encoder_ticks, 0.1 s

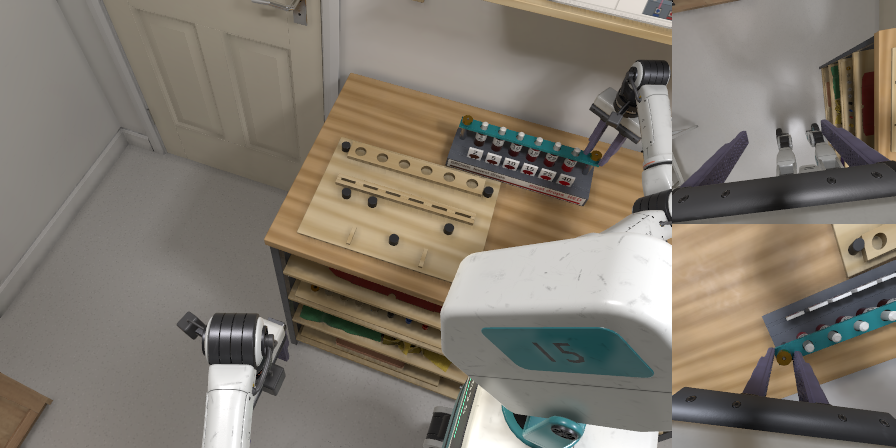R joints -60 49 93 65 -119 104 -130, -27 -771 110, 0 0 -100, 87 -50 0, 33. L joints 117 25 -94 94 -65 96 -111, 432 86 307, 0 0 -100, 0 -100 0, 128. Torso joints 390. Base. Camera 247 234 1172, 19 -47 -86, -93 -38 0
1361,2611,3107,2789,695,3234,570,33,3381,2338,978,3115,1308,3141,783,128,390,0,0,2048

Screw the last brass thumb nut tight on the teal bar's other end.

1364,2611,3109,2787,692,3237,277,33,3381,2338,978,3115,1308,3141,783,128,390,0,0,2048
